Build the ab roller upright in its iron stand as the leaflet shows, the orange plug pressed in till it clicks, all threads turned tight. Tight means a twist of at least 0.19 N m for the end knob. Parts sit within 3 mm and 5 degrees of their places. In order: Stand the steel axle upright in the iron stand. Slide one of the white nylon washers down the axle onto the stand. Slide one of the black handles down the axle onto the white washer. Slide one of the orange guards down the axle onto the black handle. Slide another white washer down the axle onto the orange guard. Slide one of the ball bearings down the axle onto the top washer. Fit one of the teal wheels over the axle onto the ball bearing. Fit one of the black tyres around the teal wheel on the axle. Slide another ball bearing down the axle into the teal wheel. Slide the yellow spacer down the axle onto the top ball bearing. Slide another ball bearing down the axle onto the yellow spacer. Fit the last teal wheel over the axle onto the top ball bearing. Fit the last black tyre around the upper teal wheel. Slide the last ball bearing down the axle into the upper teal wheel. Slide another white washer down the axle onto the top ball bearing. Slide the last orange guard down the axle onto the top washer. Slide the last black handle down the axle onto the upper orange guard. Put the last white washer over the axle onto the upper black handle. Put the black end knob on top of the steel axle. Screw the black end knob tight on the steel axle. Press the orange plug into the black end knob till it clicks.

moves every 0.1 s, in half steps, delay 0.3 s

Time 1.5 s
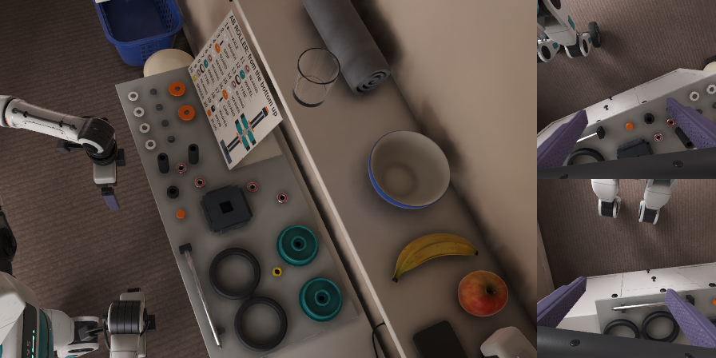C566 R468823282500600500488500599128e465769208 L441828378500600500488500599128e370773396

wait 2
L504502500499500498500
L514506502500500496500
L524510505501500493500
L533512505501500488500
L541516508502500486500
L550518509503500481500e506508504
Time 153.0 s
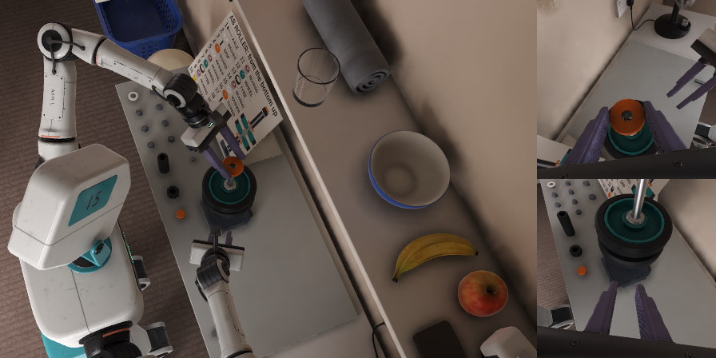C566 R514846352509579561599500487029e524770241 L520811386552579467446500416056e416759437

L500570500
L500588500
L500578500
L498558501
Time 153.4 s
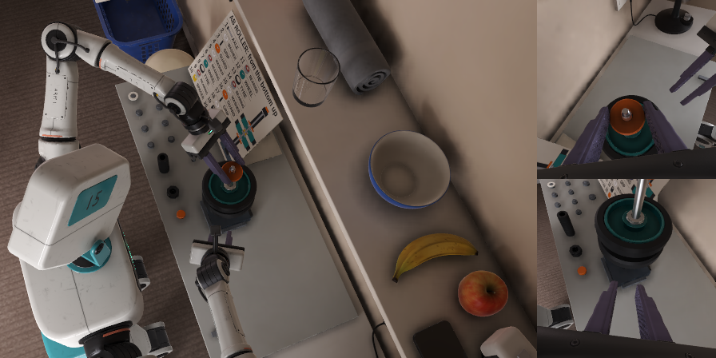C566 R514846352509579561599500487029e524770241 L520823386552579467446500416056e417761439

L498540501
L500528500500500500513
L500514500
hold
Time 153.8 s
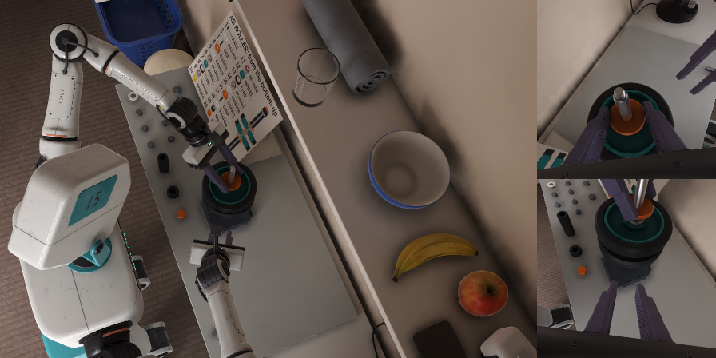C566 R514846352509579561599500487029e524770241 L520837386552579467446500416056e420763440

hold
hold
hold
hold
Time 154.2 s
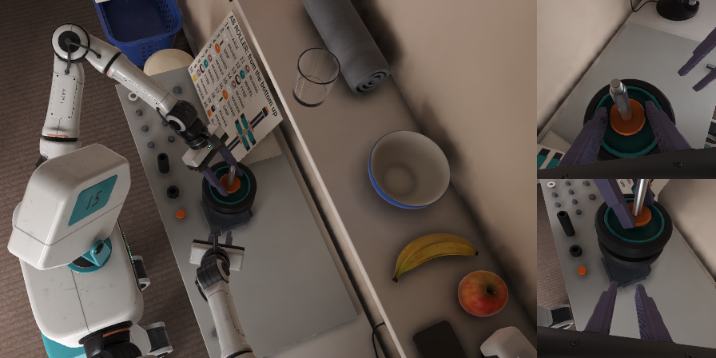C566 R514846352509579561599500487029e524770241 L520838386552579467446500416069e420763440

hold
L492488506
L480474513
L464458523e446522517
L451452533500502500482e431536522
L438476543500504500500e424558525
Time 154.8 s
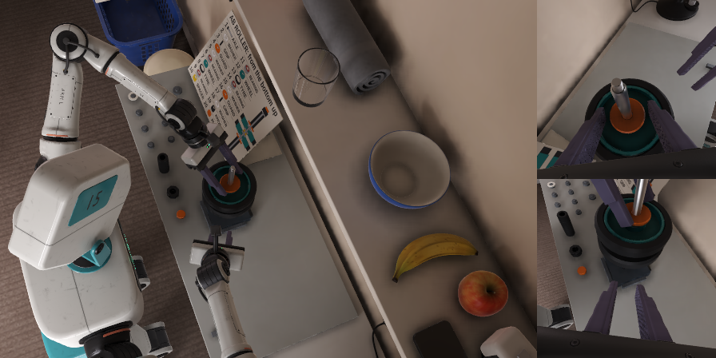C566 R514846352509579561599500487029e524770241 L518835387552579467446500416069e417764441

L425510549501506502500
L420540551501510502500
L418556552501512502500
L420562551501512502500
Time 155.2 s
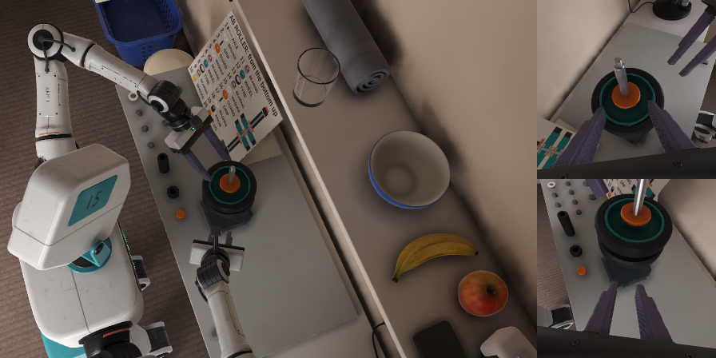C566 R514846352508579561599500487029e524770241 L505831396552578466444500417051e400777446

L420562551501512502500e444684481
L418562552502510504500e453666459
L416564553502510504500e455634443
L423566548502510504500e454594442
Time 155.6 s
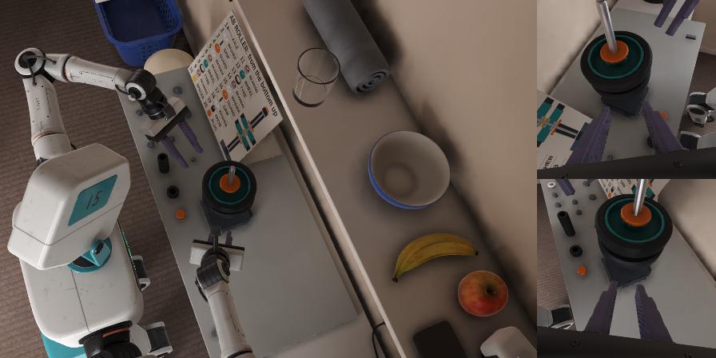C566 R514846352509579561599500487029e524770241 L487843407549578461437501422051e384815446

L434568543502510504500e457560447
L458560528e470534463
L482546513
L494526505
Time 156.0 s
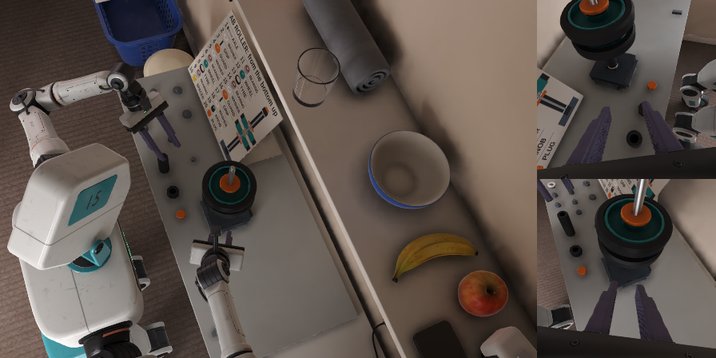C566 R513846352509579561599500487029e524770241 L471856417546578457432500427051e374838433

L498510501
hold
hold
L500512500
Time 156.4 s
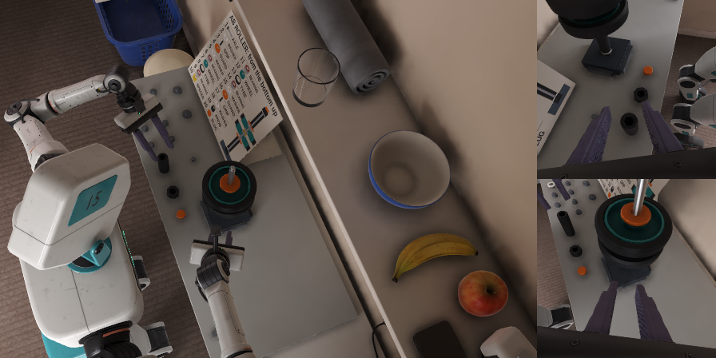C566 R514846352509579561599500487029e524770241 L468863418545579457431500428051e372841430

L500528500
L501546502
L498560501
L498564501
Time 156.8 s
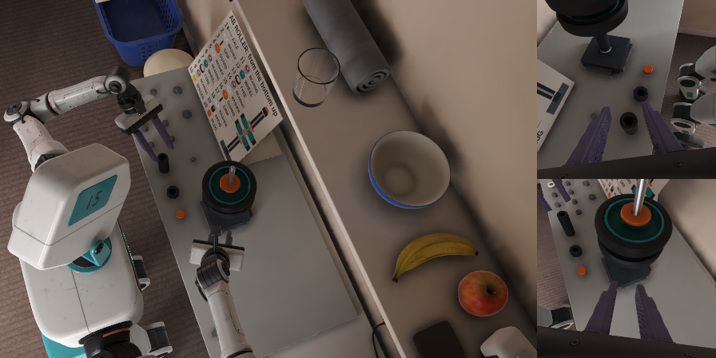C566 R514846352509579561599500487029e524770241 L468867418545579458431500428051e371842429

L500560500
L500544500
L500526500500500500460
L500512500500500500460
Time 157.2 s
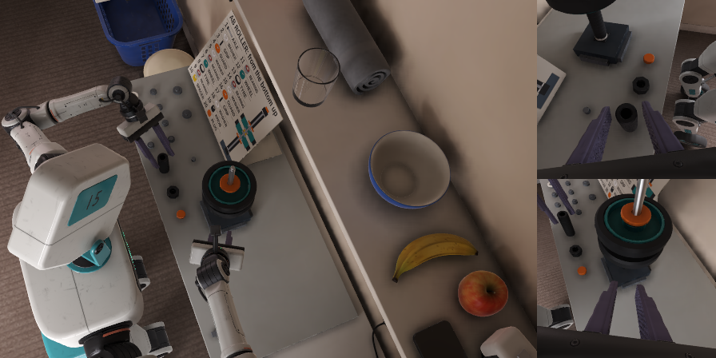C566 R514846352509579561599500487029e524770241 L468880419544579457431500428051e369845425

L500506500500500500460
hold
hold
L500500500500500500468
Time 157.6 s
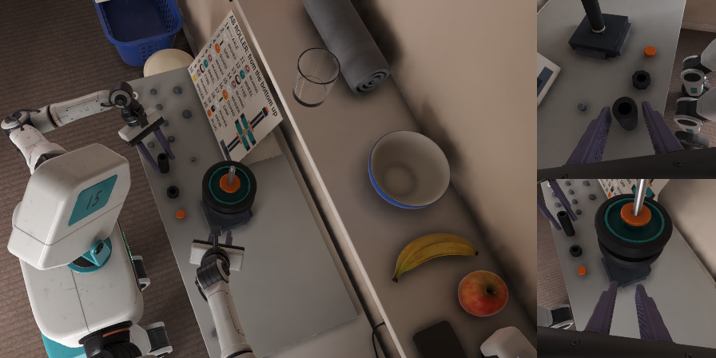C566 R514846352509579561599500487029e524770241 L468883419545579457431500428041e369846424

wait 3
L500484500
L502466499
L506446495
L517428490500498500500
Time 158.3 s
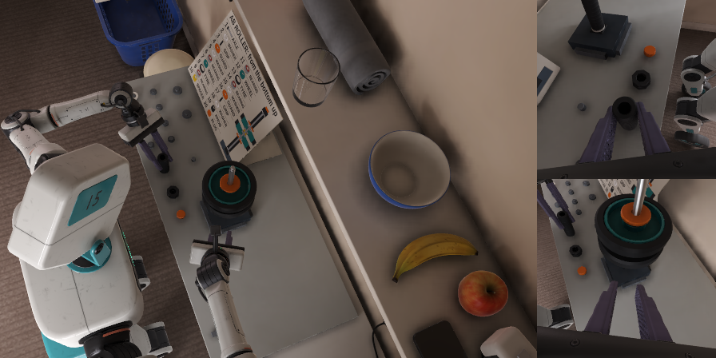C566 R514846352509579561599500487029e524770241 L468883419544579457431500428032e369846424

L532418479500496500500
L548412470500494500500
L553410466500494500500e544426566
L553408466499494498500e543406562
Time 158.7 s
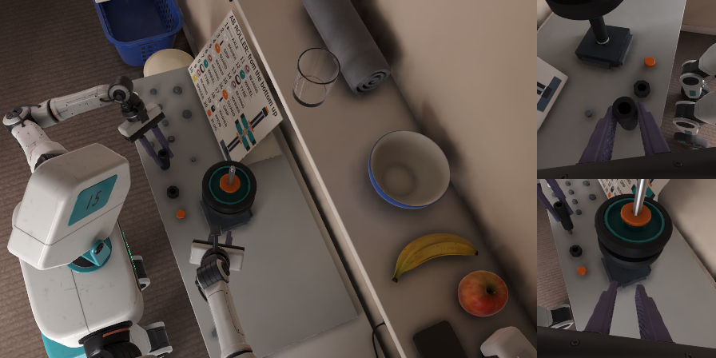C566 R514846352509579561599500487029e524770241 L472867416545579458432500427032e373841431

L554408465499494498500
L554408465499494498500
L555408467498494496500
L555406467497494497500
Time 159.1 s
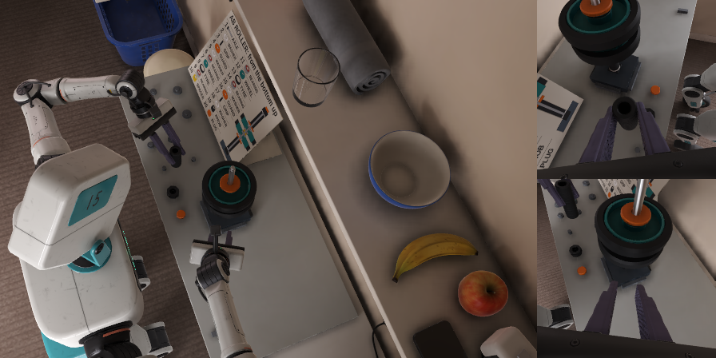C566 R514846352509579561599499487029e524770241 L482850410546580461435500424032e383820445

L555406467497492499500
L557406466499492498500
L557408466498494496500e548402474
L555408467498494496500
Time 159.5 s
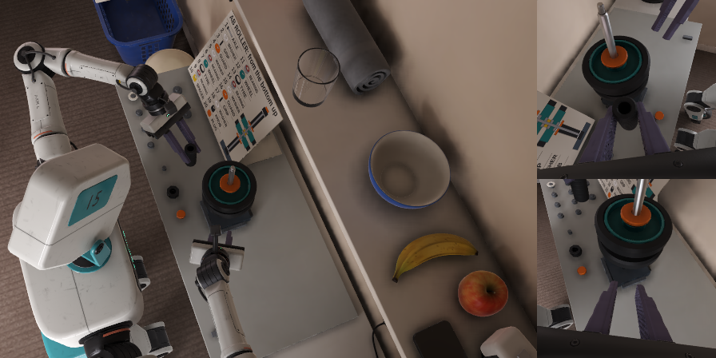C566 R514846352509579561599499486029e524770241 L494829402548580463439500421032e392784447

L553408467499494498500
L553412466499494498500
L552430464499496498500
L549450467499496498500
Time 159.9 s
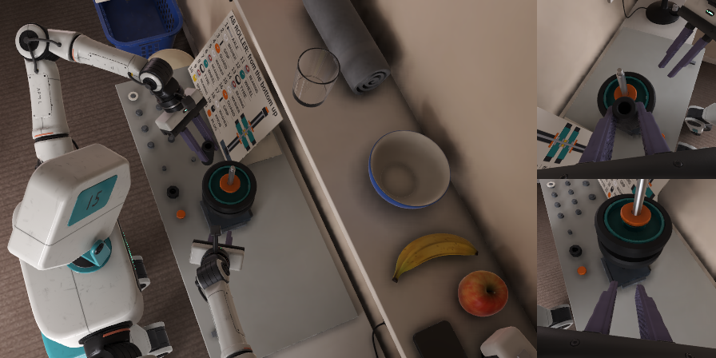C566 R514846352509579561599499486029e524770241 L506809395550579465443500418032e403763440

L540480476
L528504483
L516510493
hold
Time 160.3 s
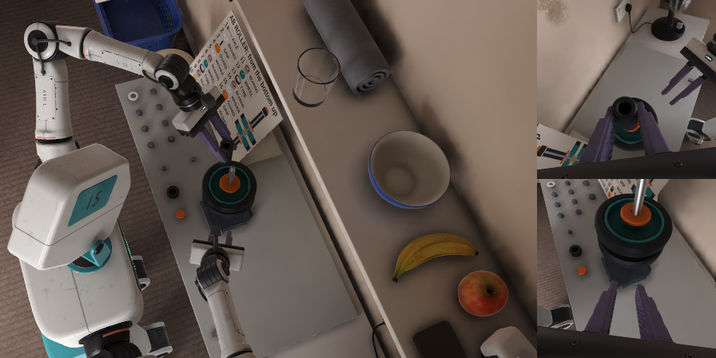C566 R514846352509579561599500486029e524770241 L517796387551579467446500416032e413752432

hold
hold
hold
L500510500
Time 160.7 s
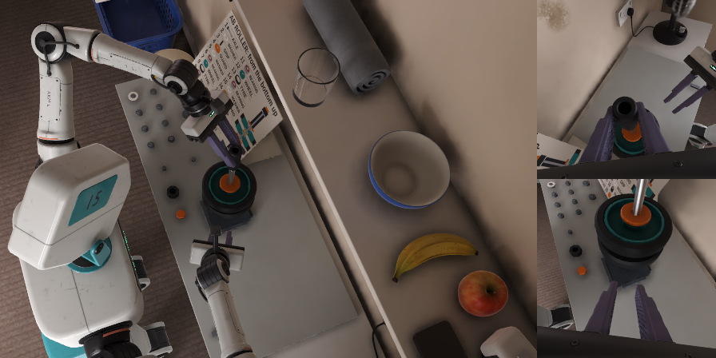C566 R514846352509579561599500487029e524770241 L520797386552579467446500416032e414752432

L499520498
L498528501
L498530501
L500536500
L500544500
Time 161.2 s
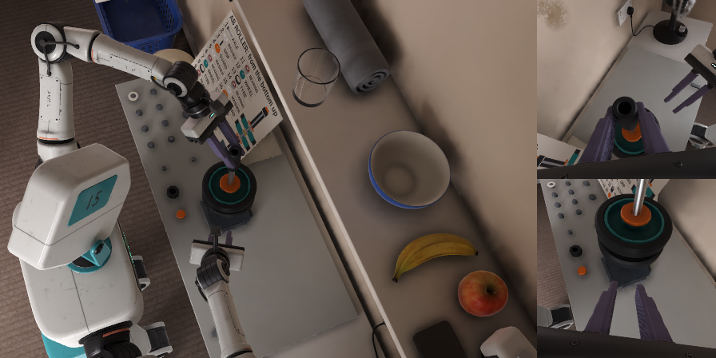C566 R514846352509579561599500487029e524770241 L520800386552579467446500416032e414753432

L500564500
L500580500e507520516
L500572500
L500554500
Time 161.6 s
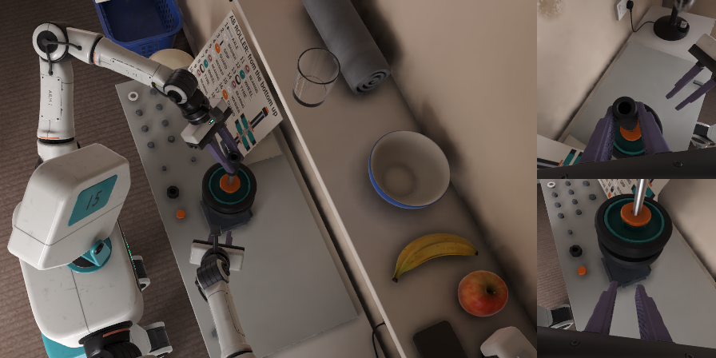C566 R514846352509579561599500487029e524770241 L520811386552579467446500416032e415755434

L498538501
L498524501500500500513
L500512500
L500504500
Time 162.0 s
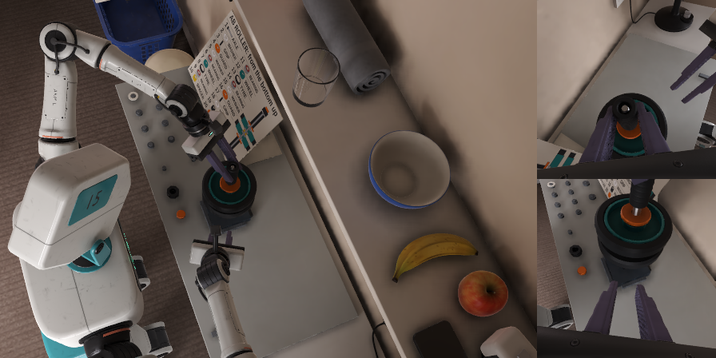C566 R514846352509579561599500487029e524770241 L520824386552579467446500416032e417758436

hold
hold
hold
L500500500
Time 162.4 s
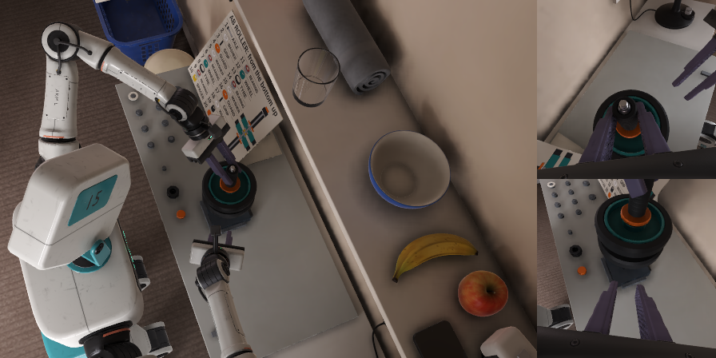C566 R514846352509579561599500487029e524770241 L520826386552579467446500416042e417758437

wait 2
L492488506
L480474513
L465458524
L452452535500500500507
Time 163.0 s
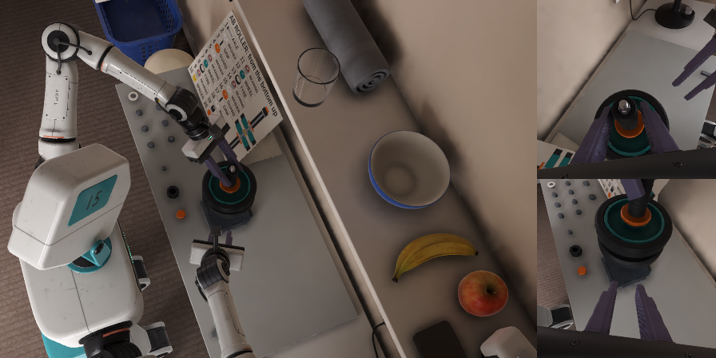C566 R514846352509579561599500487029e524770241 L519824387551579467446500416045e416758437

L443474549
L439506564
L438534573
L439548580501502502500
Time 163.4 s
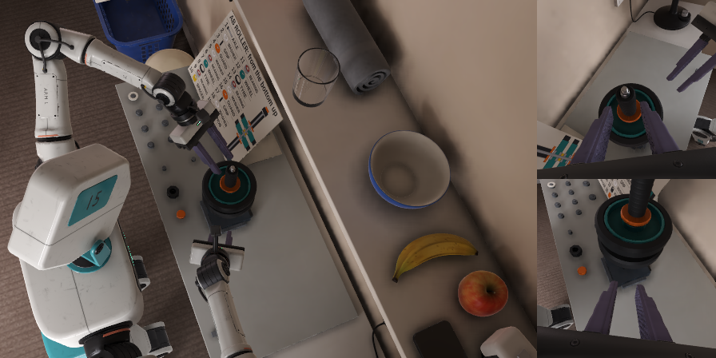C566 R514846352509579561599500487029e524770241 L508817396552579467446500416046e403764440

L437556580
L437558580
L438558578501502502500e484694503
L439558580e496674482
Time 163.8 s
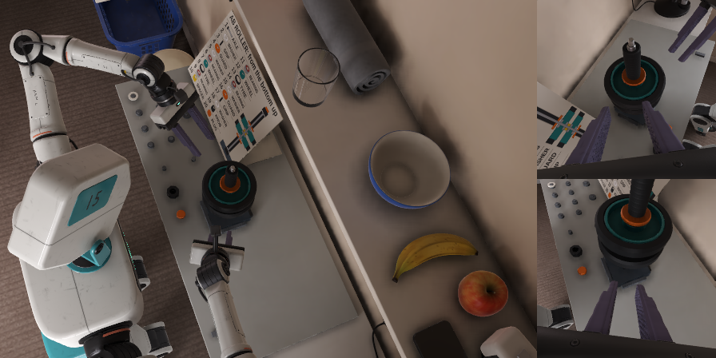C566 R514846352509579561599500487029e524770241 L494827413552578466445500416052e389789447

L435558581e490630467
L435556581
L435558581503502503500
L437558580e467534471
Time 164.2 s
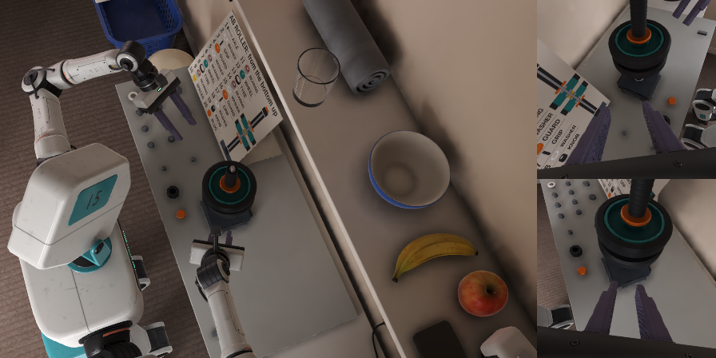C566 R514846352509579561599500487029e524770241 L482837428552578465445500417052e386828444

L437558580e453500479
L435556581502502504500e458490484
L436554583e466486487
L438554582e476490491
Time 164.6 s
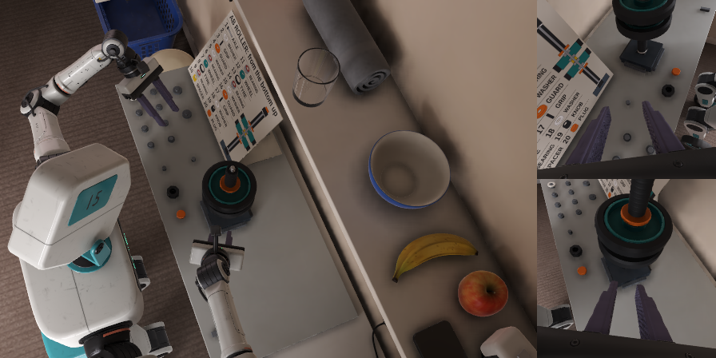C566 R514846352509579561599500487029e524770241 L467851447552578465443500418052e379838437

L438556582e483488497
L438556582e486478502
L436556583503502501500e492474508
L437556580
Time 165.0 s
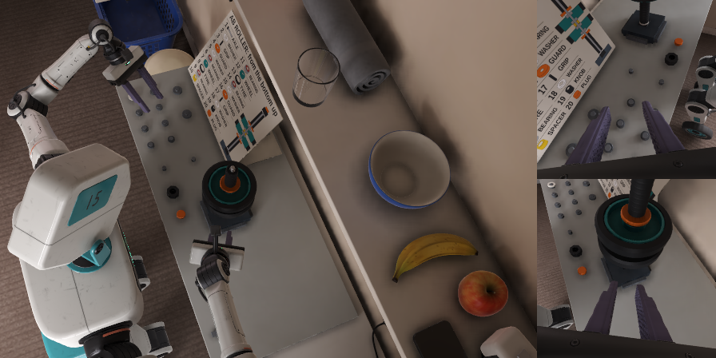C566 R514846352509579561599500487029e524770241 L453863465551578464443500418052e374836435

L443560574
L451560563
L470552540
L488540518
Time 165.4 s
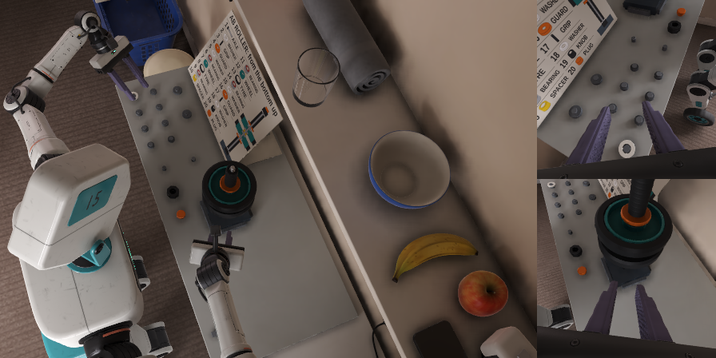C566 R514846352509579561599500487029e524770241 L440875481551578463442500419052e374831437

L496524506
hold
L498502501501500502500
hold
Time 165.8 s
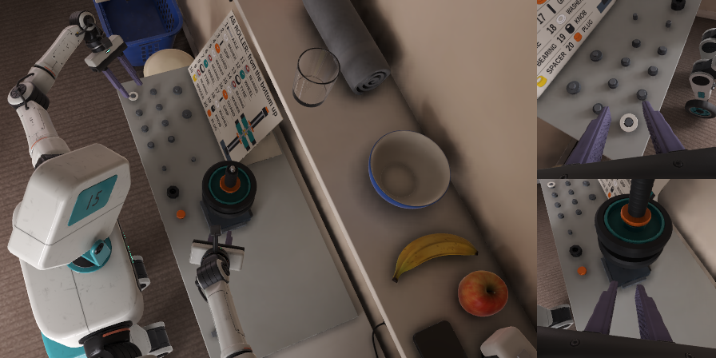C566 R514846352509579561599500487029e524770241 L438882484551578464442500419052e376831439

hold
L501508502
L501520502
L502532499
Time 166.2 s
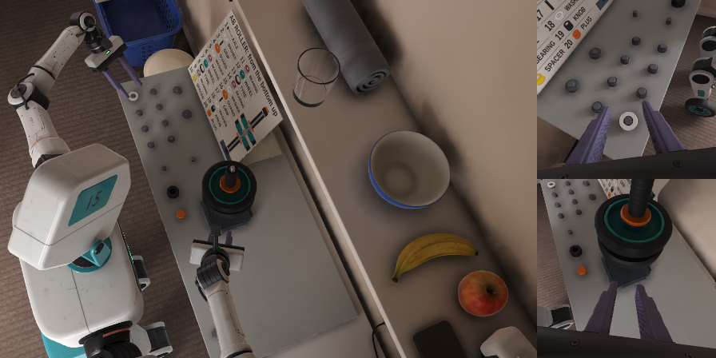C566 R514846352509579561599500487029e524770241 L438882484550579464442500419052e376830439

L500538500
L500530500
L500520500500500500460
L500510500500500500460
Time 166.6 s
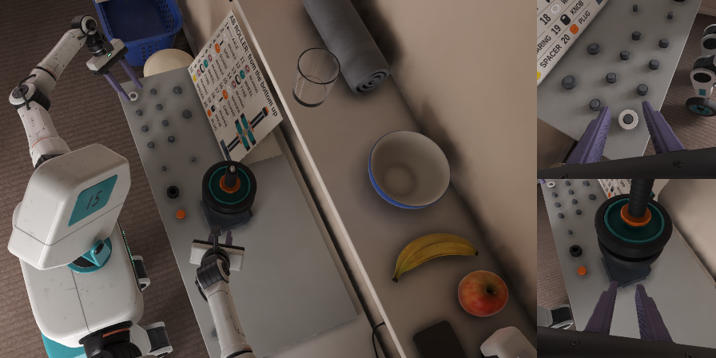C566 R514846352509579561599500487029e524770241 L438889484550579464442500419052e377832438

L501504502500500500460
hold
hold
L499500498500500500465
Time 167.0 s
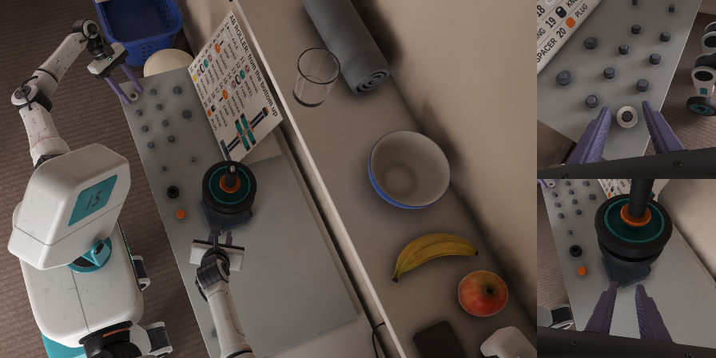C566 R514846352509579561599500487029e524770241 L438891484550579464442500419052e378833439

hold
hold
hold
hold
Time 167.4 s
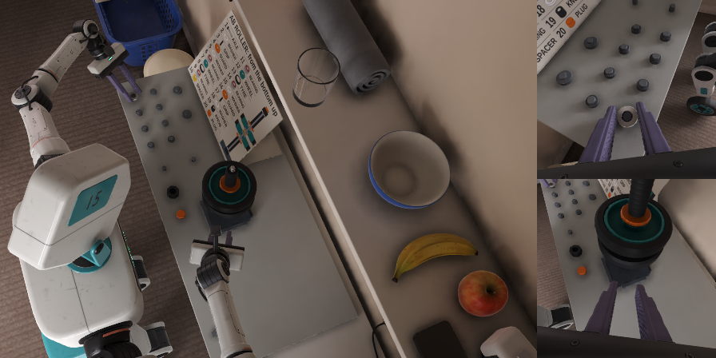C566 R514846352509579561599500487029e524770241 L438891484550579464442500419033e378833438

hold
L500482500
L502462499
L511446486
L525438467
L544434446500500500500
L556434429
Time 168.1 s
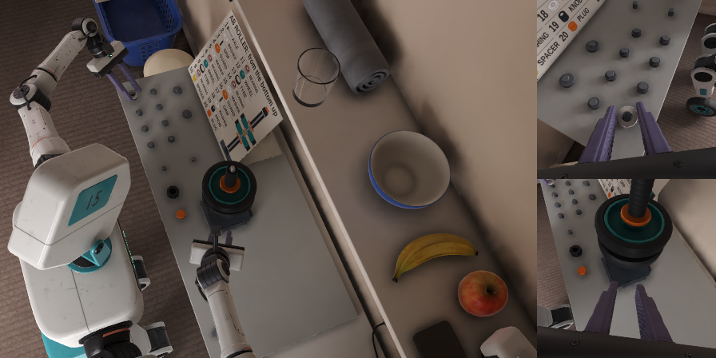C566 R514846352509579561599500487029e524770241 L438886484550579464442500419033e376831438

L562436422
L564438421497498499500
L564438421
L564436421
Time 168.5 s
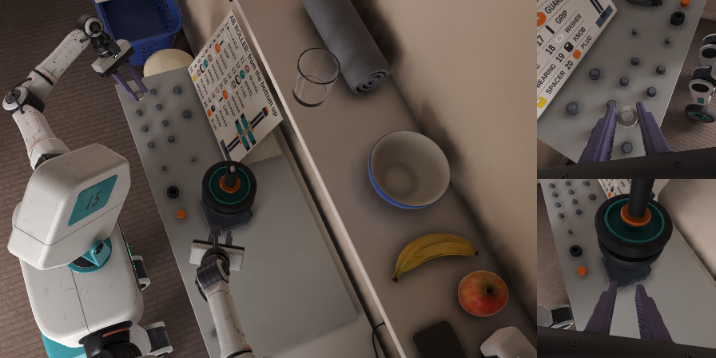C566 R514846352509579561599500487029e524770241 L448872471550580465442501418033e372833435

L564434421
L564434421
L564436421499498498500
L565436421
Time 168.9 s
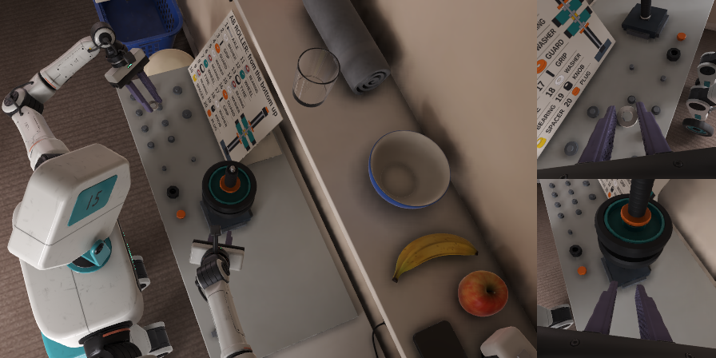C566 R514846352509579561599500487029e524770241 L464856452550580466443500418033e373832436

L564434421
L564434421
L564436423497498497500
L564436423
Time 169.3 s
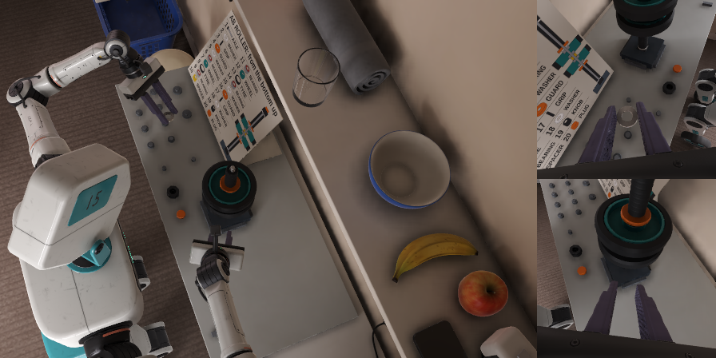C566 R514846352509579561599499486029e524770241 L478842435550580466444500417033e379822443

L566434422
L566434422499498498500
L564434423e559390500
L564432423
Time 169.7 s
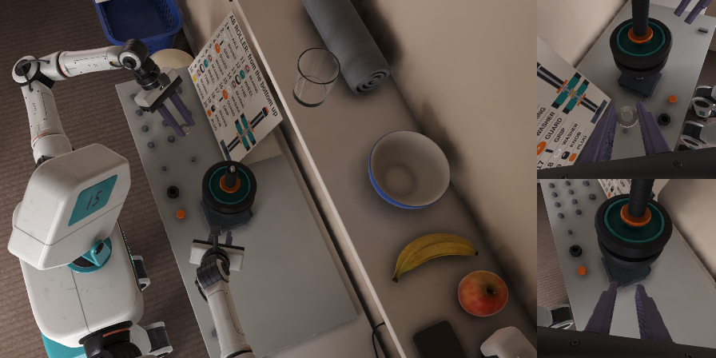C566 R514846352509579561599499486029e524770241 L492828418550579466445500417033e388801448

L566434422
L567434424498498496500
L564446428
L559462436499498498500e563440470
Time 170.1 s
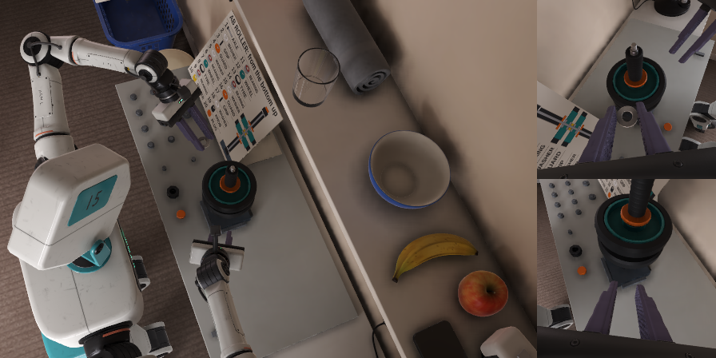C566 R514846352509579561599499486029e524770241 L504816403550580467445500416033e402776446

L549486457
L537506475
L519508489
hold
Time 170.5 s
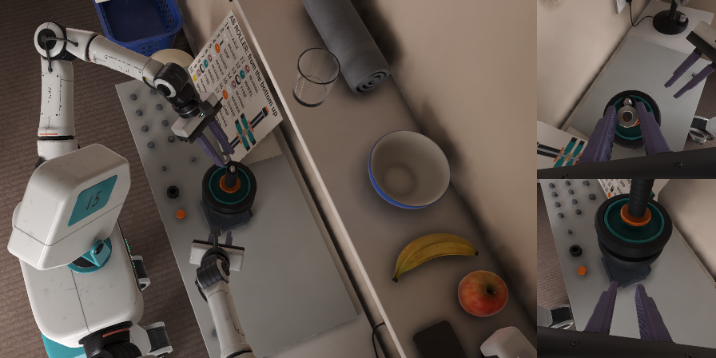C566 R514846352509579561599499486029e524770241 L516806388551580467446500416033e415762440

hold
hold
L500506500
L500514500
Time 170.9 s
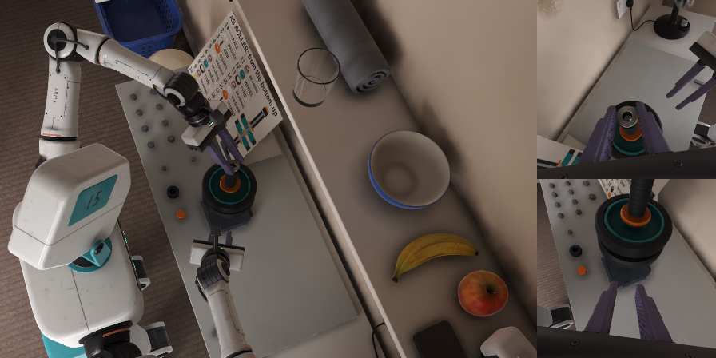C566 R514846352509579561599500487029e524770241 L520808386552579467446500416033e417762439

L500520500
L500522500
L501522502
L501518502500500500513
